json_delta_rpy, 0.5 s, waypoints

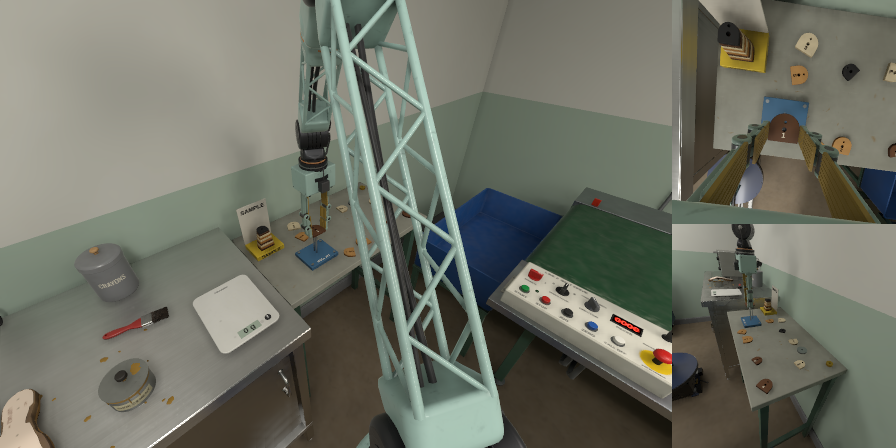R 706 -346 146, 0 0 -100, -1 -100 0, 58. Camera 45 152 779, 59 -53 -60, -67 -74 0

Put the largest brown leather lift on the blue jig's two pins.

{"arm": {"position": {"x": 0.1, "y": -0.1, "z": -45.6}, "rotation": {"roll": 0.0, "pitch": -0.1, "yaw": 0.0}, "grip": 0.27}}
